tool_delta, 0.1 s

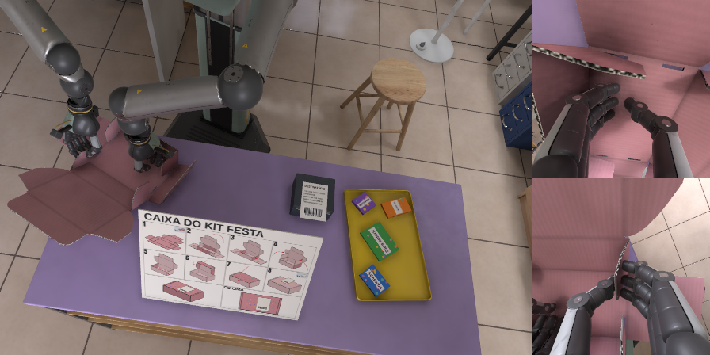R -427 1013 563, -13 94 -33, -90 3 43, 0, tips 0 -10 145, 23 9 146, 0 6 146, -23 3 145. L -253 1058 559, 0 100 1, -43 1 -90, 7, tips 0 13 145, 23 -10 147, 0 -11 147, -23 -16 148. Base. Camera 1899, 9 89 44, 99 -10 0

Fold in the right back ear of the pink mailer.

R478497509502504498500t500524486i500483494m500488494r500490495 L502502510499501500501t500502501i500500500m500502500r500504501 B500500500
